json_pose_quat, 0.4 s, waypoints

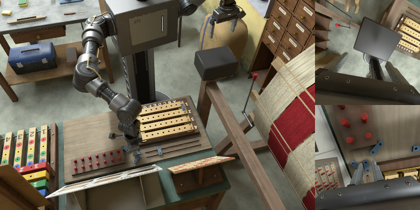R 629 -308 44, 0 0 -100, -99 16 0, 26. L 409 263 395, 0 0 -100, -2 -100 0, 110. Base. Camera 1230 -436 1129, -58 25 -78, 42 91 -2
{"right": {"position": [0.629, -0.308, 0.044], "rotation": [0.001, 0.649, -0.761, 0.001], "gripper": 0.026}, "left": {"position": [0.409, 0.263, 0.395], "rotation": [0.000, 1.000, -0.008, 0.000], "gripper": 0.110}, "base": [0.000, 0.000, 0.000]}

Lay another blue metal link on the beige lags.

{"right": {"position": [0.639, -0.309, 0.057], "rotation": [0.000, 0.697, -0.717, 0.001]}}
